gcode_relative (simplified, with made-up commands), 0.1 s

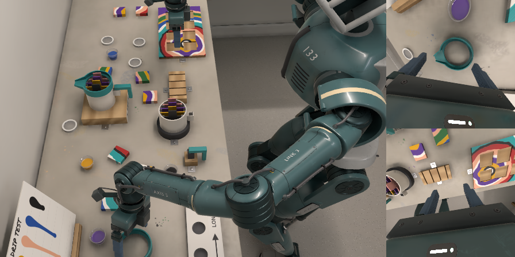R 485 -247 986, 0 1 -100, 13 -99 -1, 60. L 539 418 872, 5 31 -95, -35 -89 -30, 110. Base. Camera 345 828 1887, 5 -61 -79, -100 -8 0

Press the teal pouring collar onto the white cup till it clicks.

T2 G91 G1 X-0.1 Y0.1 Z0.0 A-0.5 B-1.5 C3.7 S110.0
